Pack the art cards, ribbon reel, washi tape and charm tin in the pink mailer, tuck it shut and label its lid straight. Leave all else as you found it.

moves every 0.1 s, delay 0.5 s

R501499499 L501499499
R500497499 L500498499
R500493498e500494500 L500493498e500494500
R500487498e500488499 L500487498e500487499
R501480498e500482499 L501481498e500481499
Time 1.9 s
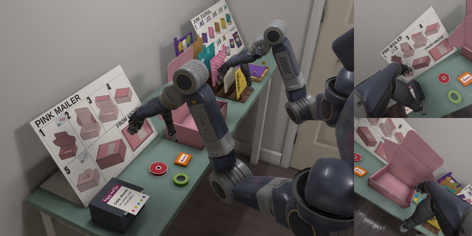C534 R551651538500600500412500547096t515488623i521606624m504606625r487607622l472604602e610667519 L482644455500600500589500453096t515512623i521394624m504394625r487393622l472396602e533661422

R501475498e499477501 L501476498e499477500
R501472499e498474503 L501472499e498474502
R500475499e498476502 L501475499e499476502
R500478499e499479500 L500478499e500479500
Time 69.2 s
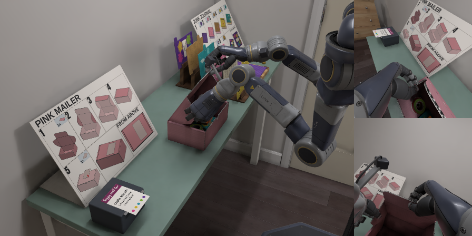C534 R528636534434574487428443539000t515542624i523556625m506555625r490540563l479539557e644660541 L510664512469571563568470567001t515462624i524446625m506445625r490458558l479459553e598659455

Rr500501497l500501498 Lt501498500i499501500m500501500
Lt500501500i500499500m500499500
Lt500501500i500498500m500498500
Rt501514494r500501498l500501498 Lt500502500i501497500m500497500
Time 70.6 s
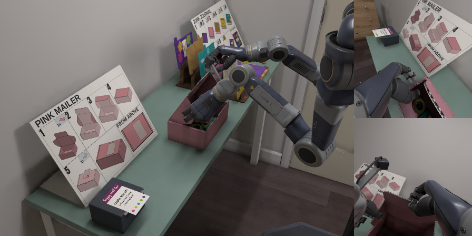C534 R528636534434574487428443539000t515542623i523556625m506555625r490543556l478541551e644660541 L510665513469571564568470567028t515475625i524432625m506432625r490457562l479460557e598659455

L514479485499500500500r500501501
L504482475498503500500
R501500499501500501500 L490488472498507499500r500501501
R502501498503501502500 L478494477497511499500r500501501
R503502498505503504500t501513495m500491495 L470497484496515499500
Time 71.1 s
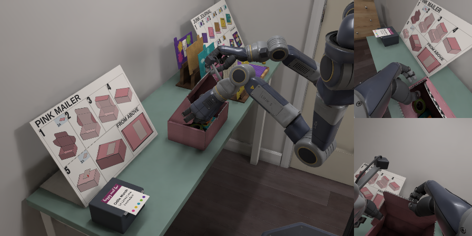C534 R528636534434574487428443539000t515542623i523556625m506555625r490543556l478541551e644660541 L512662512469571563568470567030t515476625i524431625m506431625r490458564l478461559e599659454

R504503497508505506500 L467499490495517499500
R505505496511506508500 L466499493496518499500
R505506496512506509500 L465499494496518500500
R505506496512507510500 L465499494496518500500
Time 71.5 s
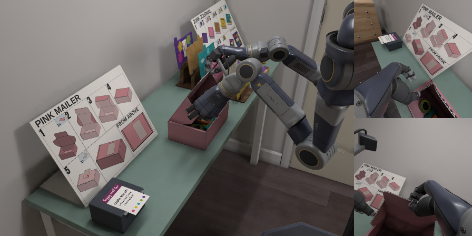C534 R528636534433573488429441538000t515543623i523556625m506555625r490543556l478541551e645661540 L511656502474573563572471563030t515476625i524431625m506431625r490459565l478461559e597659454

R505507496512508510500 L465499495495518499500
R505507497511507509500 L468499496495516500500
R504507497509506507500 L472499496496514500500
R504507497508505507500 L475499497497513500500
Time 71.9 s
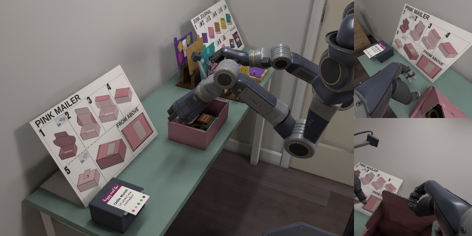C534 R530637534426567503438430535000t515543623i523556625m506555625r490543556l478541551e653661528 L497656498492577563586473544030t515476625i524431625m506431625r490460566l478461559e585655466

R503508497508506507500 L475499500496514500500e469480504
R503509497509507508500t500511496m499489494 L475500503495515500500e469478503
R503509497509507510500 L480501510495515500500
R502509497509508510500 L488503518494514501500
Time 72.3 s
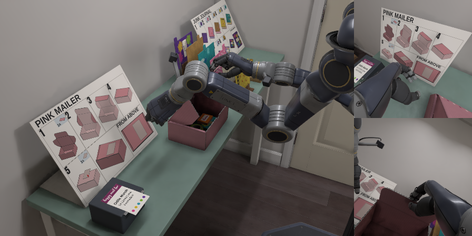C534 R531639533419554521452417527000t515543623i523557625m506556625r490543556l478541551e660660515 L482656496509581558594475522030t515476625i524431625m506431625r490460566l478461559e569647471

R502508498508508510500 L499505530492511502500
R503507498508507509500 L511506541491509503500
R503506499506505507500t500509497i499491497 L518507548491509503500
R502504500504504505500 L520508551491508503500
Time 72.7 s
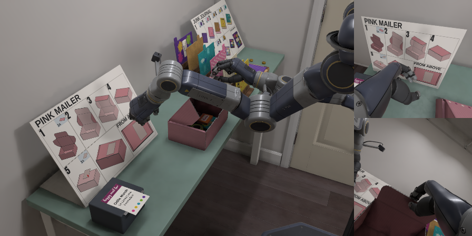C534 R533641532416541535464409520000t515544623i523557625m506557626r490543556l478541551e662659517 L472656496522584549597474502030t515476625i524431625m506431625r490460566l478461559e555638473

L520509552491508503500
R501502501 L521509551491508503500
L519512547492508503500
Rt499508497m499487493 L517517543494507502500
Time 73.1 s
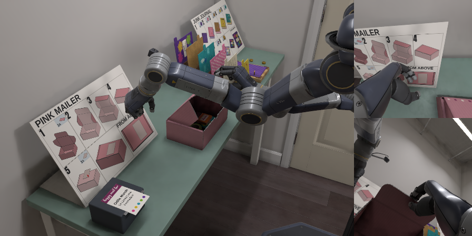C534 R534644530415524548479403512000t515545623i523558625m506557626r490543556l478541551e658660523 L473659510527590534596476488030t515476625i524431625m506431625r490460566l478461559e556636476

L514524536497506500500
L512530530500506499500
L512532526501506498500
L512531522501505498500
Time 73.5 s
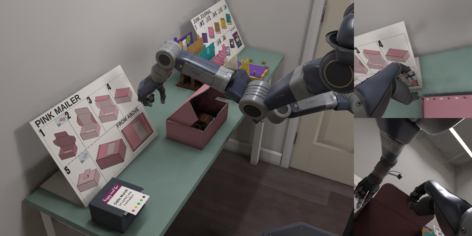C534 R534644530416521550482402510000t515545623i524558625m506557626r490543556l478541551e658661524 L482663532526595518595478479030t515476625i524431625m506431625r490460566l478461559e559633482

L514522511502503499500
L517511498
R501501501501500501500 L516505493
R501503501502499503500 L511502494
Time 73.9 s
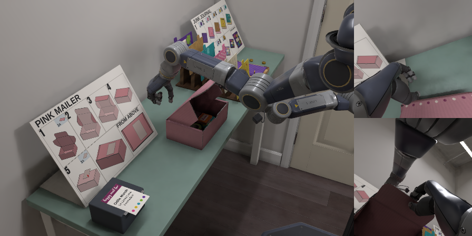C534 R534644530416521550482402510000t515544623i524558625m506557626r490543556l478541551e658661524 L488675547528595511592476470030t515476625i524431625m506431625r490460566l478461559e559629486

R502507501503498506500 L508504496
R502512501504496509500 Lt498508501
R501514502505495511500m499486492 Lt498510501
R500516503505494511500 Lt497512501
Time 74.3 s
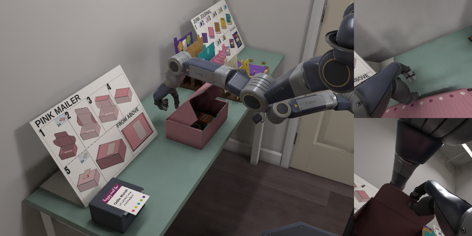C534 R534644530416520550482402510000t515544623i524558625m506557626r490543556l478541551e658661524 L494683551530595512591476466027t515473624i524431625m506431625r490460566l478461559e563634484

R499516503505494509500 Lt497514501
R498516504504494508500t500506498i498490496 Lt496516502
R496515505504494506500 Lt496518502
R496513505504494505500 Lt496519502
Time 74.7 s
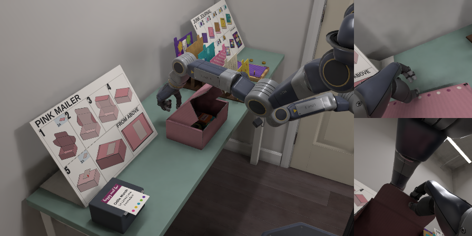C534 R535646530412508547493400504000t515545623i524558626m506557626r490543556l478541551e657661525 L495683550529595512591476467022t517468623i524431625m506431625r490460566l478461559e564635484

R497511505503493504500t501509497 Lt496518502
R498509504502493503500 Lt496517502
R499507503501495502500t501511496i499494498m500488494
R499504502501497502500
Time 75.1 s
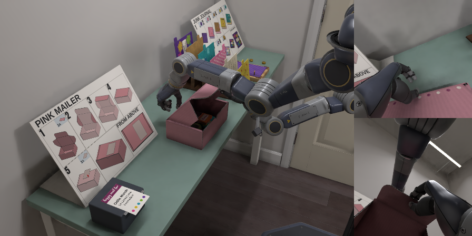C534 R536651529408491538508400496000t514544623i523558625m506557625r490543556l478541551e653661528 L495683550529595512591476467023t516469623i524431625m506431625r490460566l478461559e564634484

Lt499508500
R499501500 Lt500506500
Lt500505500
Lt501504500
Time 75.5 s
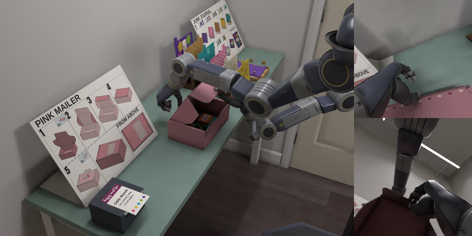C534 R535655530405484529514401493000t514542624i523555624m506555624r490543556l478541551e649661531 L496683550530595512591475467034t514480625i524431625m506431625r490460566l478461559e564635484

Rt501511496i500496498m498490495 Lt501503500
R499502500500501499500t500504498i500498499m499496498 L503501499t501502500
R500505500499503497500t500499500i500501500m500501500 L504501500t501501500
R502509500497506495500t500498500i499502500m500502500 L505501502
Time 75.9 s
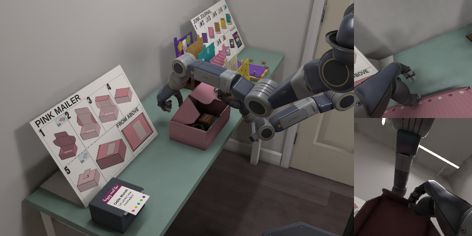C534 R535655531405482527516402492000t515542624i523555625m508555624r490543556l478541551e648661532 L496683550530595512591475466035t513481625i524431625m506431625r490460566l478461559e564635484

R503512501495509493500t500497500i500503500m501503500 L506501503t501501501
R504513501494511491500t500496500i500503500m500502499 L507500503t502501501
R504514501494511490500t500488500i500510500m500508499r500498504l500500502 L507500503
R503514500494510488500t500486500i500514500m500511499l500499503 L505500502t501501500
R502512500493508486500i500514499m499510499r500498507l501498506 L503500501
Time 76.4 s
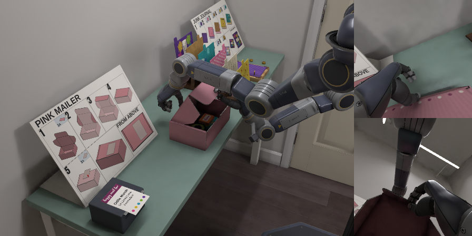C534 R535657531406485530513401493001t515541624i524557625m508557625r490543556l478541551e649661532 L496684550530595512591475466033t514479624i524431625m506431625r490460566l478461559e565635484

R502509500492506485500i500510499m498505499r500500504l500499503
R501508500492505485500m497500500r500500503 L502500500
R499507501492504484500i500499501m497496500r500500502l500500502
R497506502492502484500i500494501m497493500r500500502
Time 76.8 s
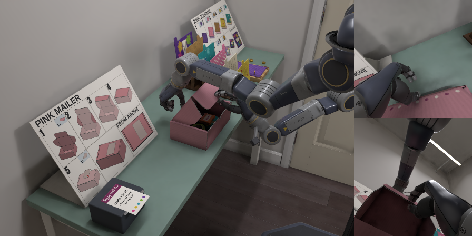C534 R536663531411501545499400500018t515533624i524565625m509567625r490542557l478541552e652661529 L498684552530595512591475466030t515476625i524431625m506431625r490460566l478461559e566635484

R497503502492500485500i500492501m498492499r500500502 L501497500
R498501502493500487500i500491500m500494499r500500502l501500502e508499488 L502493499t500503500
R500499501495500491500i500492500m501497500 L503488498
R501498499497500495500m502499501r500499501 L506486496
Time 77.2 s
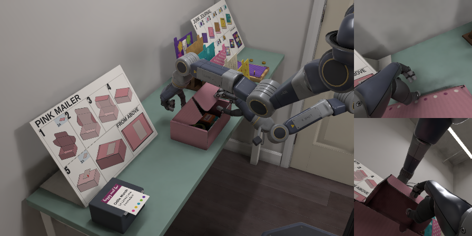C534 R537668531418525551478403513038t514525624i524578624m507578625r490541562l478540556e658661525 L499684552530595512591475466029t515475624i524431625m506431625r490460566l478461559e566635484

R502498498498500496500i500496500 L508485495
R502498499498500497500i500498500 L510486494e509503502
R502498499498500497500i500499500 L511487494t499504501
R502499499499500497500i500501500 L512488493
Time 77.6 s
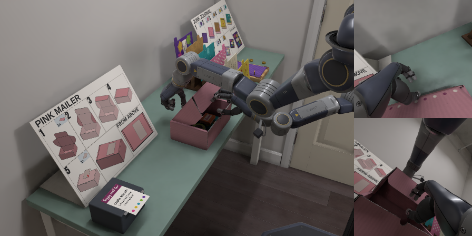C534 R536670532426548548459412523031t514524624i524571625m505570624r490541565l478539558e661660520 L499682552530595512591475466030t516476624i524431625m506431625r490460566l478461559e566636485

R502499499499500498500 L512488493t498505501
R502499499499500498500i499502500 L512487493t498506501
R501499500499500498500i500503500 L512487494
R501500500499500498500i500504500 L511489494t498507501
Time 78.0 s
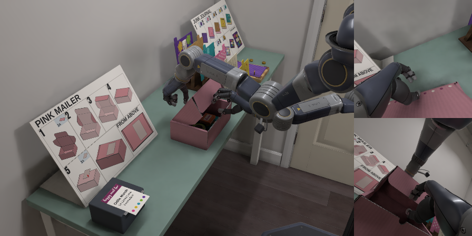C534 R537670532429553546454416527029t514525624i524566625m506570625r490540566l479540559e663660518 L502676550530595512591476466028t516474624i524431625m506431625r490460566l478461559e570638485

L509492495t498508501
R501499499i500505501 L506494497
L504497498t498509501
R501500500i500505501
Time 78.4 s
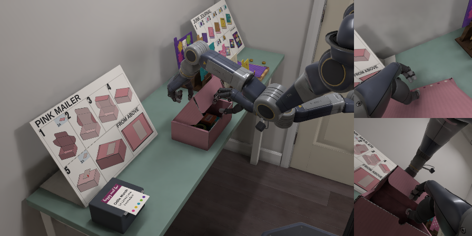C534 R537669531431557544450418528028t514525624i523566625m506570625r490540566l479540559e663659517 L507670547530595512591476466027t516473624i524431625m506431625r490460566l478461559e573640484

hold
Ri501505501
Lt498508501
R502500499 L502502499
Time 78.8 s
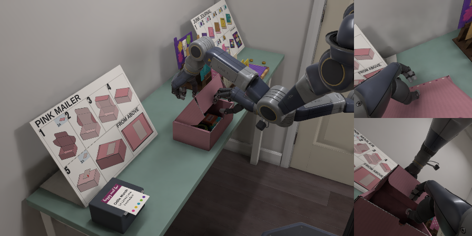C534 R538669531432558544449419528029t514525624i523567625m506569625r490540566l479540559e664659517 L510667546530595512591476466028t515474624i524431625m506431625r490460566l478461559e574641484

R504500498 L504503498t498509501
R507501496500500499500 L507505496500500501500
R509503495499500498500 L509507494500499502500
R510506494498500496500 L512509492501499504500
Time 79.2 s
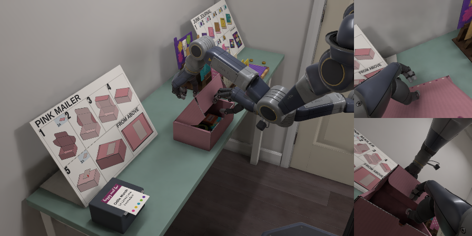C534 R538670531432558544449419528030t514525624i523569625m506569625r490540566l479540559e664659517 L510666546530595512591475466029t515475624i524431625m506431625r490460566l478461559e574641484

R508509496496501493500 L514510491501499506500
R508510496496501492500 L514511492501499506500t498506500
R509510495497500494500 L513512492501499505500
R510510495 L514514492501500503500
